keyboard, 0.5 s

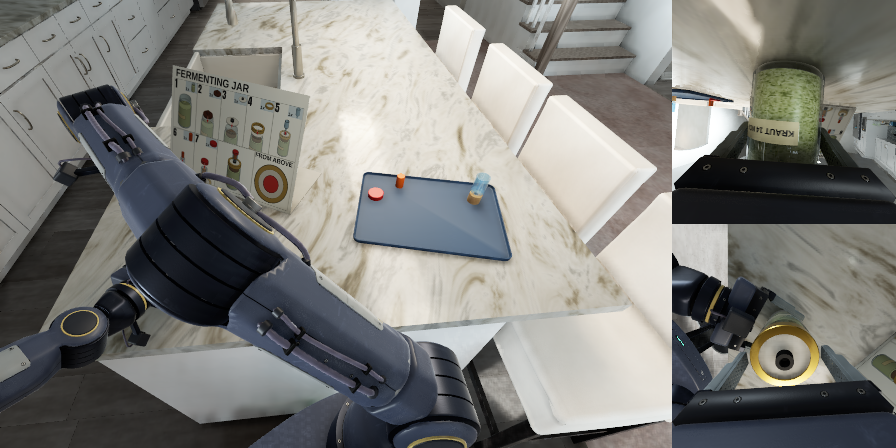R -312 443 387, 0 100 0, -33 0 94, 105. L -313 537 387, 29 34 89, -95 0 31, 94. Base. Head -34 48. Camera 618, 0 75 67, 100 0 0

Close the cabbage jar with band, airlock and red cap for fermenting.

R> q57 L> x9
